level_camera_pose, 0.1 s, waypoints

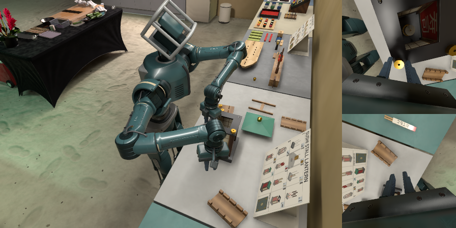R 130 766 541, 0 100 1, -99 0 -11, 21. L 174 852 877, 1 100 -1, 59 -1 -81, 35. Base. Camera 1086, -2 66 75, 100 4 0
R532691385500600501401500489021 L543713469501600499559499419035 B500500500

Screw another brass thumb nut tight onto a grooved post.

R532691385500600500401500489021 L543713469501600499560499420000
